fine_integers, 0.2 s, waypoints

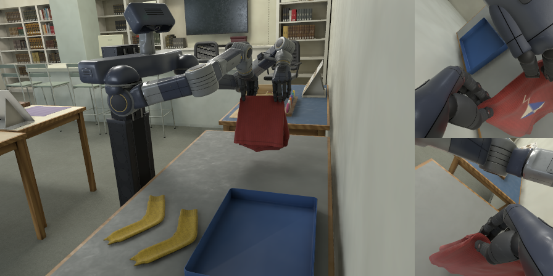R 347 247 295, 0 0 -100, -18 98 0, 1, tips 17 42 123, 20 59 127, 3 55 126, -13 49 122, -28 50 109. L 487 272 295, 0 0 -100, -19 98 0, 2, tips 14 -34 124, 21 -50 126, 3 -51 126, -13 -47 121, -28 -49 109. Base. Camera 898 -1059 599, -47 82 -32, 87 48 -5
34727,24702,29481,2894,-31271,52,63,1747,4153,12289,1975,5929,12680,317,5503,12596,-1278,4919,12193,-2795,4991,10930,48723,27200,29465,2920,-31277,29,224,1423,-3354,12437,2084,-5038,12553,251,-5119,12623,-1281,-4724,12146,-2800,-4906,10942,0,0,0

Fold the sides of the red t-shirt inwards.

34697,24661,29501,2884,-31268,-29,0,1961,6992,10810,1922,3549,11676,413,4485,12099,-1256,4815,12146,-2775,5079,10930,48710,27171,29493,2918,-31255,-101,0,1975,-6928,10740,1899,-3040,11564,499,-3974,12017,-1265,-4838,12157,-2787,-4977,10946,-1353,5314,10
